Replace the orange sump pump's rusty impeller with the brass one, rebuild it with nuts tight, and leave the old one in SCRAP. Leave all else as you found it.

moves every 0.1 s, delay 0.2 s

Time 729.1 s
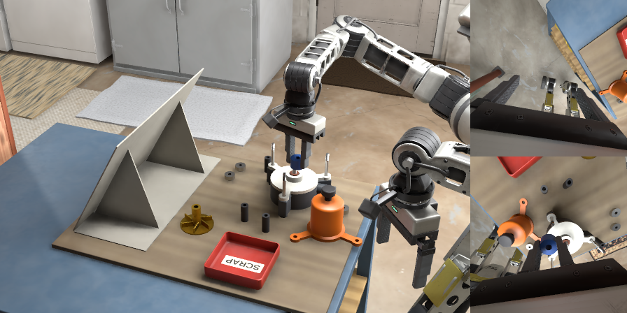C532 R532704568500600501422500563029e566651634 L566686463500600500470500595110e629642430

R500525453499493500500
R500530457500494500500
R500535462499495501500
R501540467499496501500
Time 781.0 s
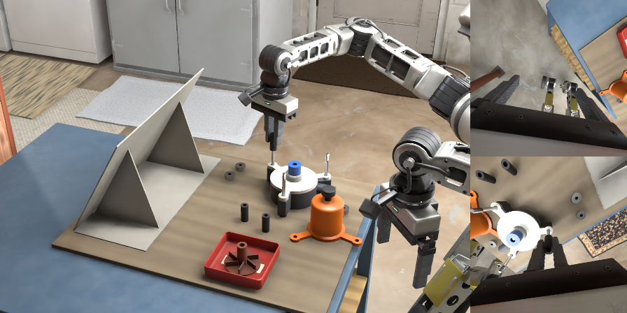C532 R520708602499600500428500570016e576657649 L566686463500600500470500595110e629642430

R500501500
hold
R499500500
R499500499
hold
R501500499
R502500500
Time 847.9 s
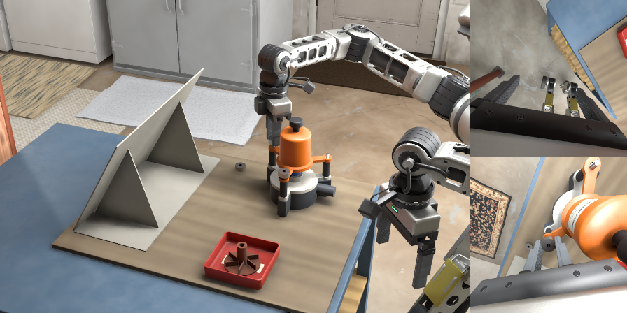C532 R520708602501600500532500405025e574662649 L566686463500600500470500595110e629642430

hold
hold
R500501500500523501500
R500501500500546501500e501497500
R500501500500554500500
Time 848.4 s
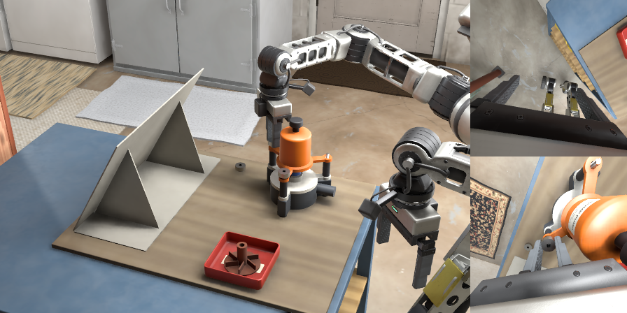C532 R520708602501600500532500405025e574662649 L566686463500600500470500595110e629642430

R500501500500555500500
R500501501500555500500
R500501501500555500500
R500501501500555500500e501496500
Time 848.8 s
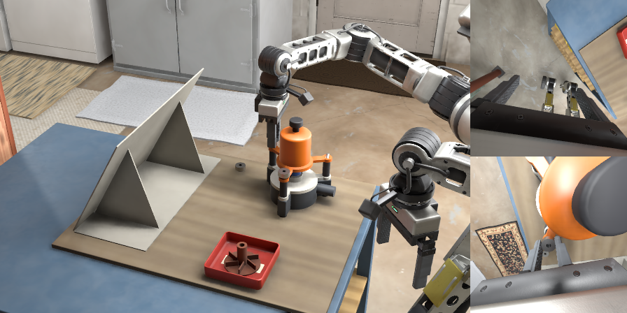C532 R520708602500600500459500409025e575661649 L566686463500600500470500595110e629642430

R500501501500555500500
R500501501500555500500
R500501501500555500500
R500501501500555500500e500496499
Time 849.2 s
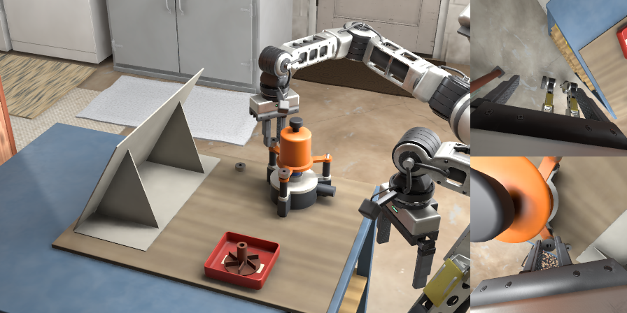C532 R520708602500600500405500469025e575660649 L566686463500600500470500595110e629642430

R500501501500555500500
R500501501500555500500
R500501501500555499500
R501501501500555500500
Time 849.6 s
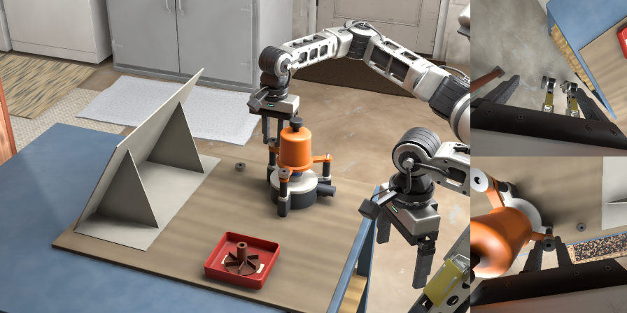C532 R520708602499600500413500549025e575659649 L566686463500600500470500595110e629642430

R501501501500555500500e501497500
R501501501500555499500
R501501501500555500500
R501501500500555500500
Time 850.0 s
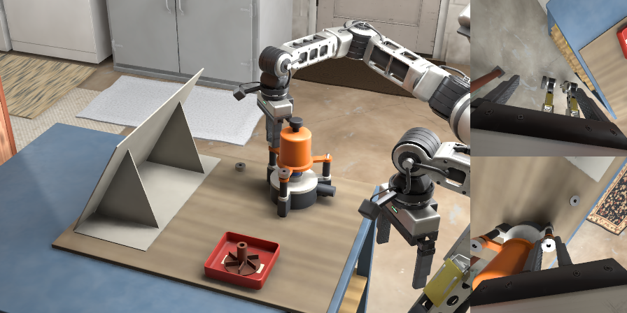C532 R520708602499600500477500597025e575659649 L566686463500600500470500595110e629642430

R501501500500555499500e500496499
R501501500500555499500
R501501500500555500500
R501501500500555500500
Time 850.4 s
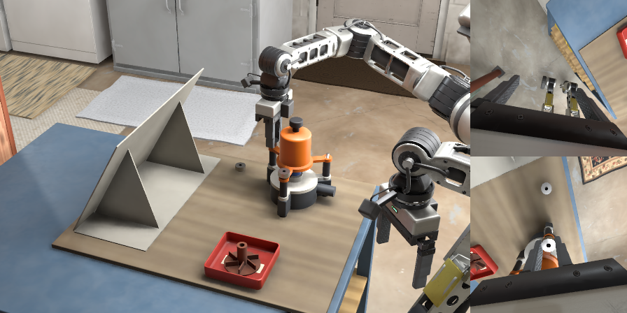C532 R520708602500600500556500583025e575658649 L566686463500600500470500595110e629642430

R501500500499552500500e501496499
R500500500499532500500
R500500500500511500500
R500500500500502500500
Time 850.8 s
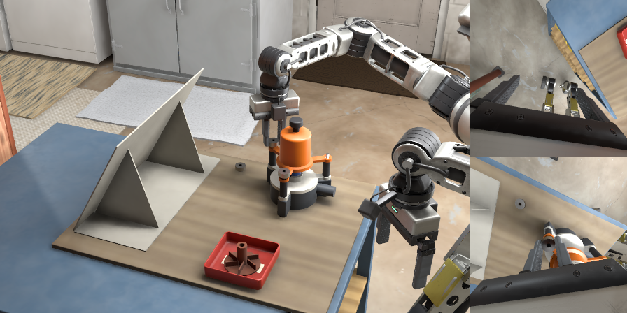C532 R520708602500600500599500516025e575657648 L566686463500600500470500595110e629642430

hold
R500500500500500500511
hold
hold
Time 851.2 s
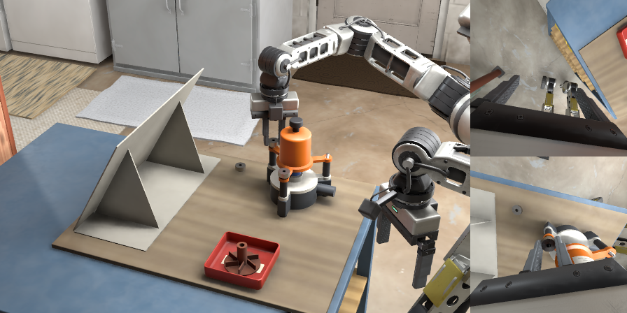C532 R520709602500600500600500506025e575657648 L566686463500600500470500595110e629642430

hold
R500500500500496500500
R500500500500478500500
R500500500500459500500
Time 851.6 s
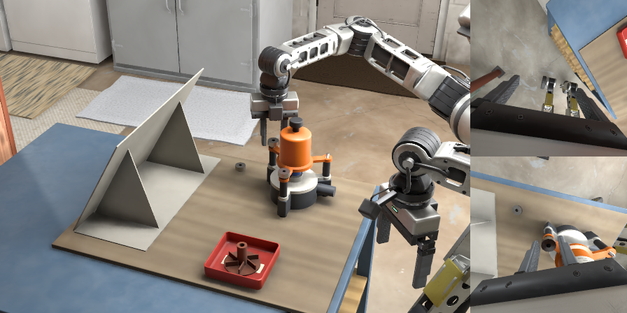C532 R520709602500600500600500506036e575657648 L566686463500600500470500595110e629642430

R500500500500450500500
R500500500500448500500
R500500500500448500500e500499500
R500500500500448500500
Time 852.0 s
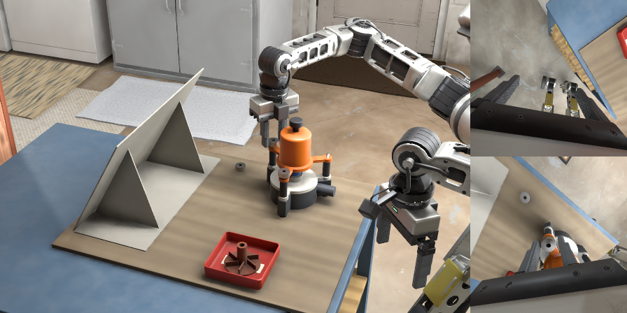C532 R520709602500600500584500554036e575658649 L566686463500600500470500595110e629642430

R500500500500448500500
R500501500500448500500
R500500500500448500500
R500500500500448500500e500500500
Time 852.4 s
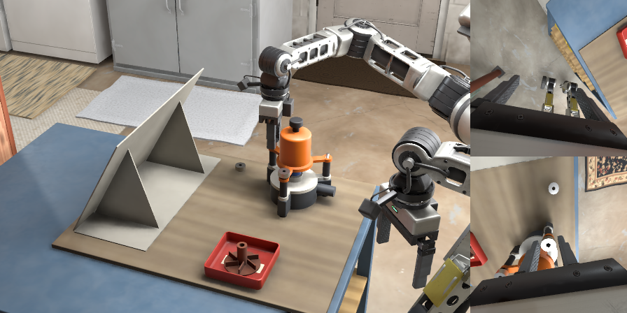C532 R520709602500600500521500598036e575658649 L566686463500600500470500595110e629642430

R500500500500448500500
R500500500500448500500
R500500500500448499500
R500500500500448499500
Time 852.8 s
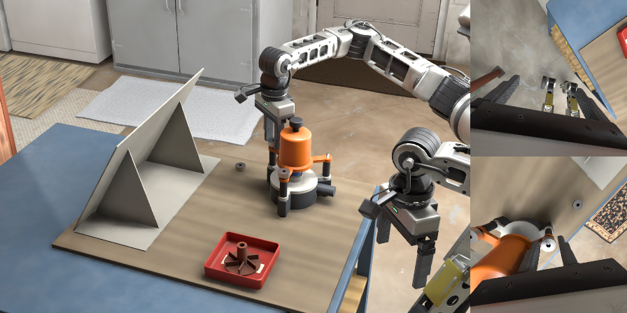C532 R520709602499600500445500584036e575659649 L566686463500600500470500595110e629642430

R500500500500448500500e500500500
R500500500500449500500
R500499500499448500500
R500500500500448500500
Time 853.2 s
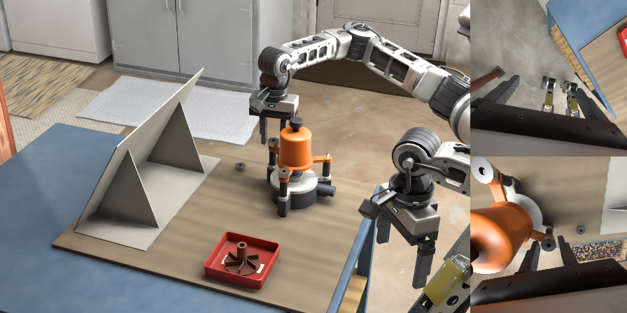C532 R520709602500600500402500520036e575660649 L566686463500600500470500595110e629642430

R500501500500448500500e500499500
R500500500500448500500
R500499500500448500500
R500500500500448500500
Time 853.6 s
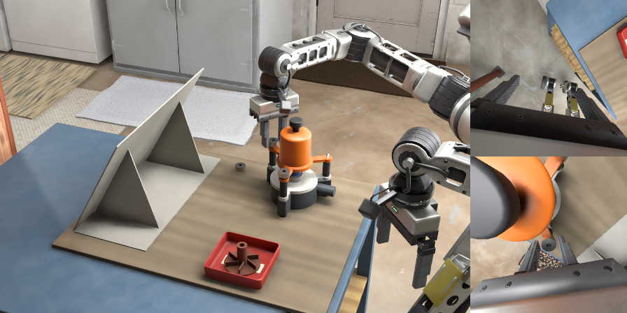C532 R520709602500600500416500445036e575661649 L566686463500600500470500595110e629642430

R500501500500448500500
R500500500500452500500e501498500
R500500500500470500500
R500499500500489500500
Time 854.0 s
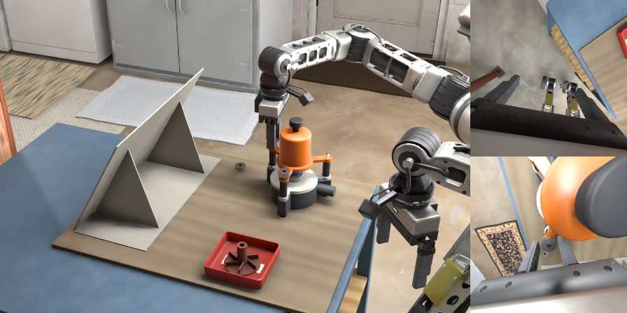C532 R520709602500600500479500402036e574662649 L566686463500600500470500595110e629642430

hold
hold
R500500500500501500464
hold
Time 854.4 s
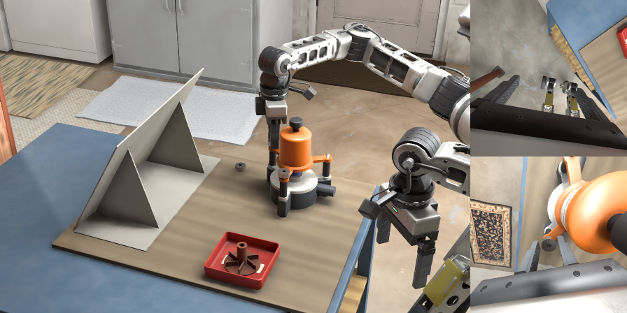C532 R520708602500600500507500400036e575661649 L566686463500600500470500595110e629642430

hold
hold
R500500500500503500500
R500500500500522500500
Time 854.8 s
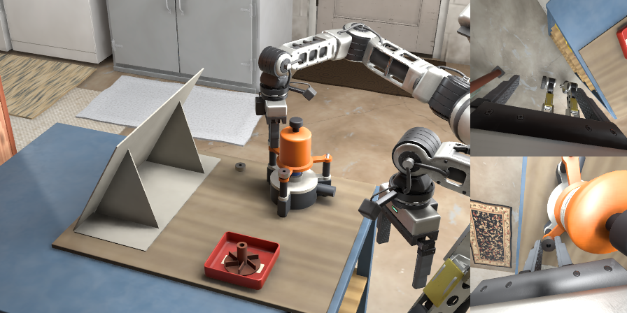C532 R520708602500600500506500400025e575661649 L566686463500600500470500595110e629642430

R500501500500541500500
R500501500500550500500
R500501501500552500500
R500501501500552500500e501496500
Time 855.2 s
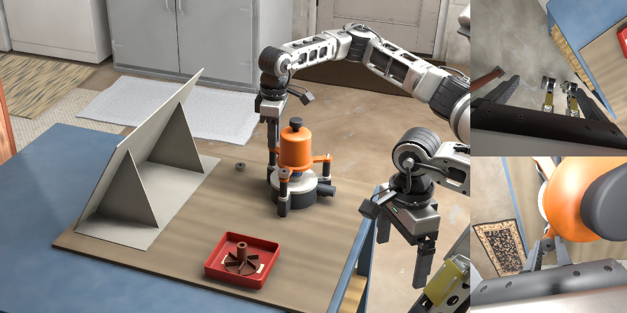C532 R520708602500600500465500406025e575661649 L566686463500600500470500595110e629642430

R500500501500552500500
R500500501500552500500
R500501501500552500500
R500501501500552500500
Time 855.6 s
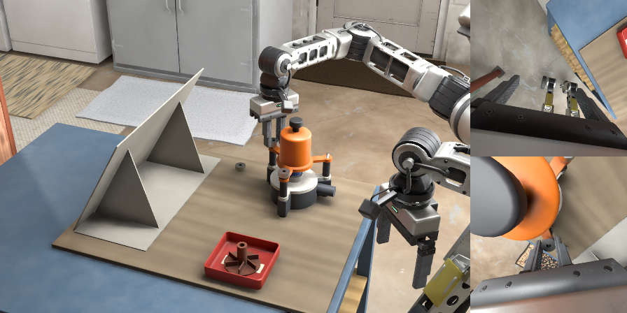C532 R520709602500600500409500458025e575660649 L566686463500600500470500595110e629642430

R500501501500552500500
R500501501500552500500e501496500
R500501501500553500500
R500501501500553500500
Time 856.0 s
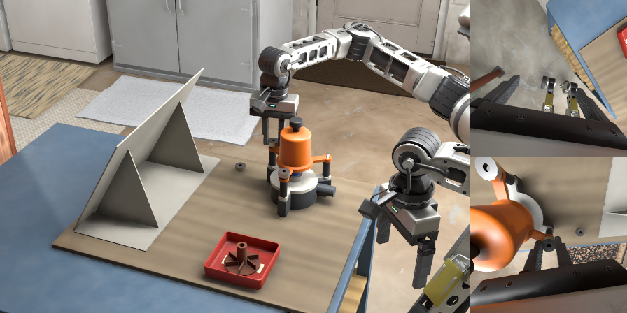C532 R520709602500600500406500534025e575661649 L566686463500600500470500595110e629642430

R501500501500552500500
R501500501500552500500
R501500501500552500500e502495500
R501501501500552500500
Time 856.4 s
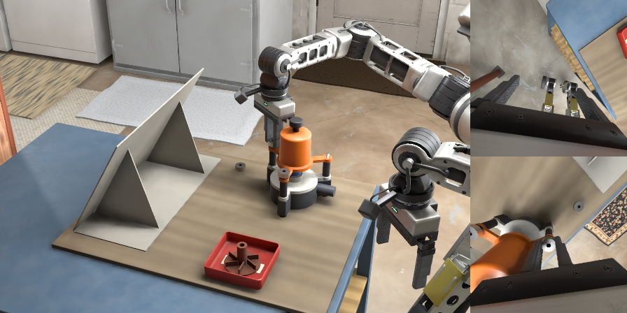C532 R520709602500600500458500591025e575660649 L566686463500600500470500595110e629642430

R501501501500552500500
R501501500500552500500
R501501500500552500500
R501501500500552500500e501497500
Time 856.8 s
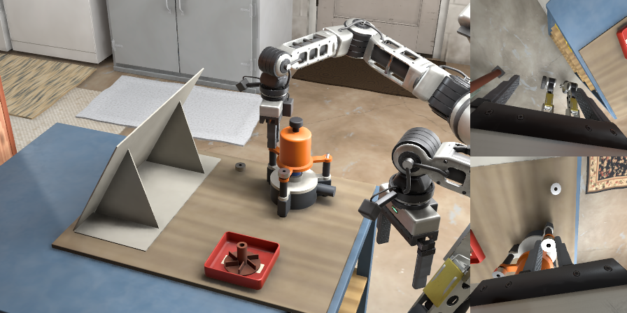C532 R520709602500600500535500594025e575658649 L566686463500600500470500595110e629642430

R501501500500552500500
R501501500500552500500
R501500500500552500500
R500500500500552500500e500497499
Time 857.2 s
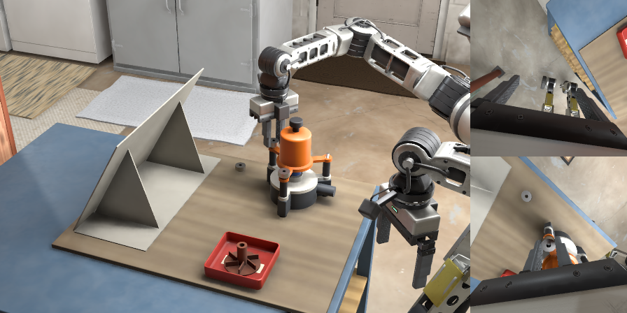C532 R520709602500600500591500541025e575658649 L566686463500600500470500595110e629642430

R500500500500548500500
R500500500500530500500
R500500500500511500500
hold
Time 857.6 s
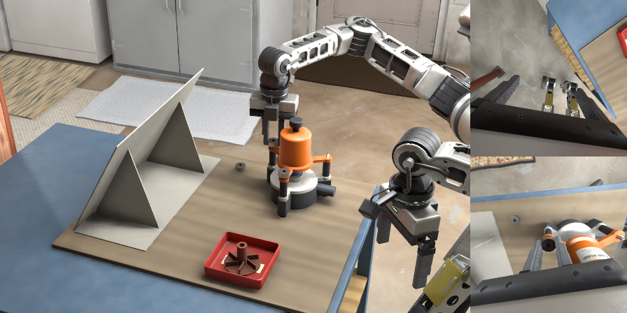C532 R520709602500600500596500471025e575657648 L566686463500600500470500595110e629642430

hold
R500500500500500500511
hold
hold
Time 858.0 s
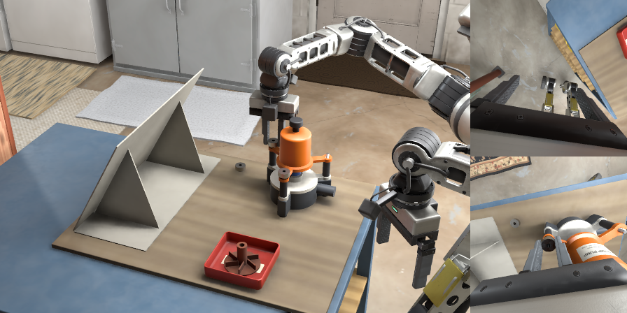C532 R520709602500600500594500467025e575657648 L566686463500600500470500595110e629642430

hold
R500500500500496500500
R500500500500478500500
R500500500500459500500e500500500
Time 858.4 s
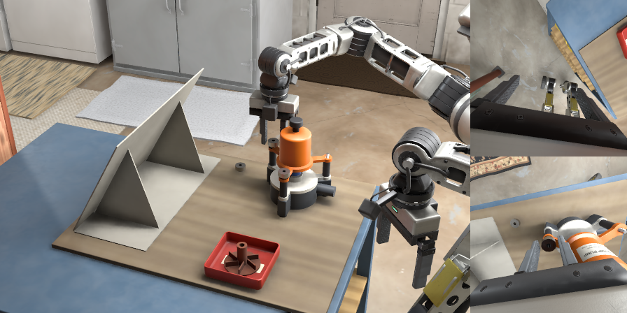C532 R520709602500600500595500468036e575657648 L566686463500600500470500595110e629642430

R500501500500450500500
R500500500500448500500
R500500500500448500500
R500500500500448500500e500500500
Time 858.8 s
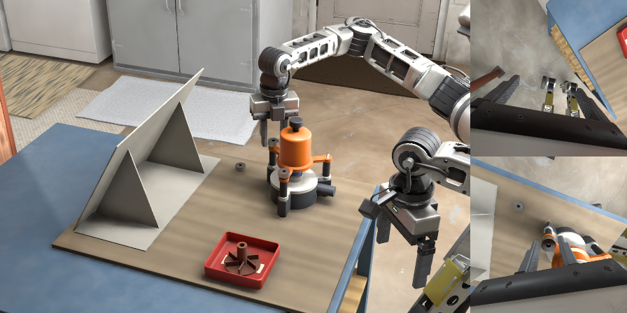C532 R520709602500600500596500528036e575657649 L566686463500600500470500595110e629642430

R500500500500448500500
R500500500500448500500
R500501500500448500500
R500500500500448500500
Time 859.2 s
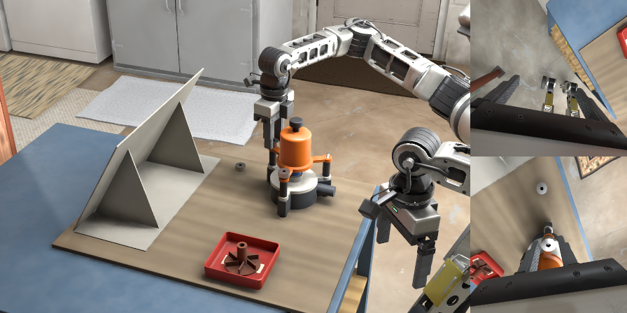C532 R520709602500600500548500588036e575658649 L566686463500600500470500595110e629642430

R500500500500448500500e501498500
R500500500500448500500
R500499500500448500500
R500500500500448500500
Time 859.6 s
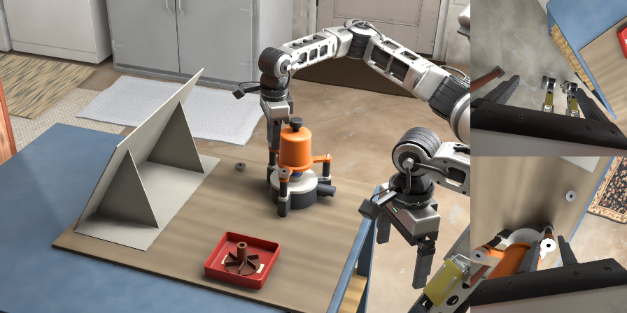C532 R520709602500600500472500596036e575659649 L566686463500600500470500595110e629642430

R500500500500448500500
R500501500500448500500
R500500500500448500500e500500500
R500500501500448500500
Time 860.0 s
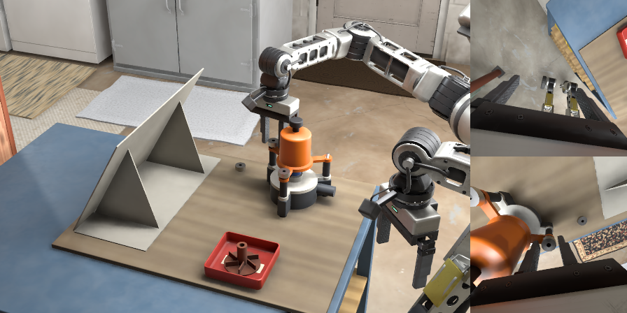C532 R520709602500600500412500548036e575660649 L566686463500600500470500595110e629642430

R500500500500448500500
R500500500500448499500
R500500500500448499500e500500500
R500500500500448500500
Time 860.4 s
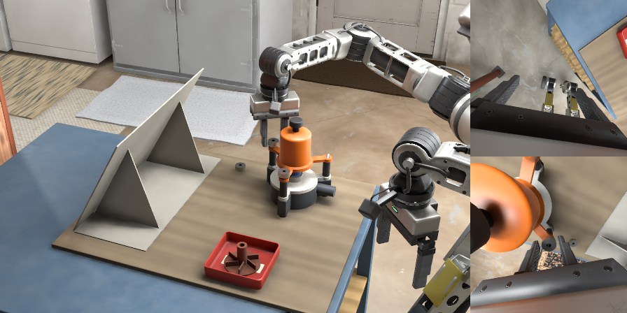C532 R520709602500600500404500472036e575661649 L566686463500600500470500595110e629642430

R500500500500448500500
R500500500500448500500
R500500500500448500500e500499500
R500500500500448500500
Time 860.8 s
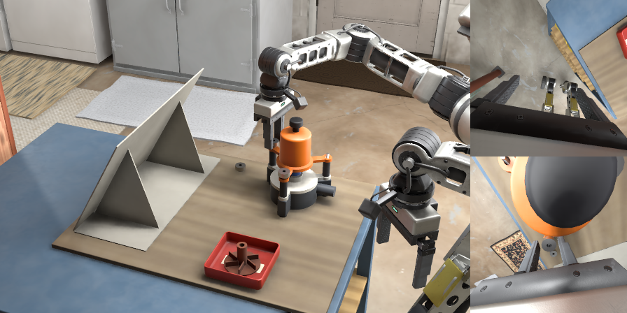C532 R520709602500600500452500412036e575662649 L566686463500600500470500595110e629642430

R500500499500448500500
R500500500500452500500
R500500500500470500500
hold
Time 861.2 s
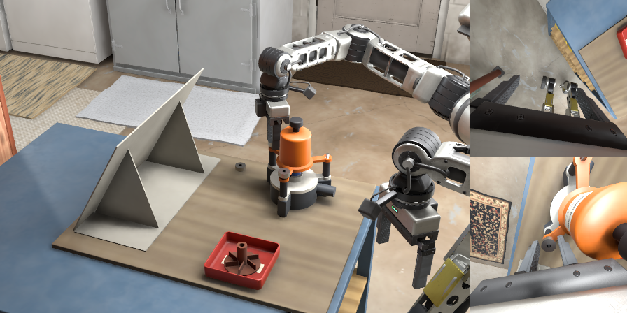C532 R520709602500600500527500404036e574662649 L566686463500600500470500595110e629642430

hold
R500500500500500500500
hold
R500500500500500500464
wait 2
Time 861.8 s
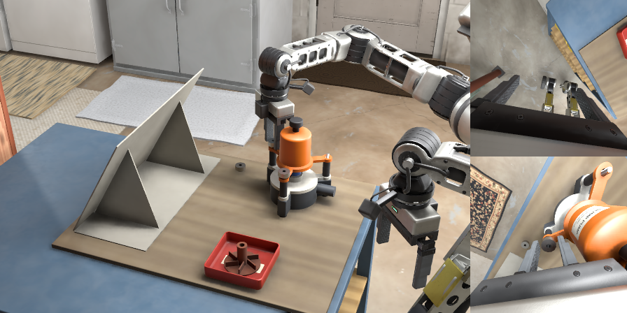C532 R520709602500600500544500410036e574663649 L566686463500600500470500595110e629642430

hold
R500500500500504500500
R500500500500522500500
R500500500500541500500e501497500
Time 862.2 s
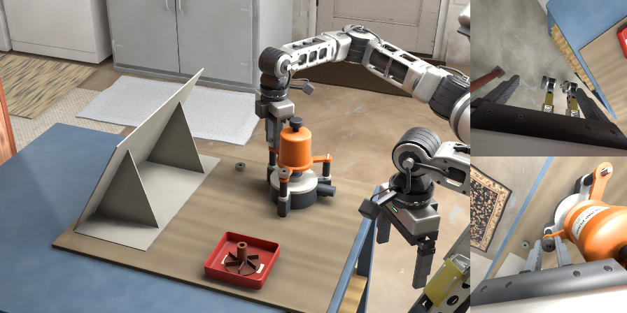C532 R520709602500600500544500410025e574663649 L566686463500600500470500595110e629642430

R500500500500550500500
R500500500500552500500
R500500500500552500500
R500500501500552500500e501496500
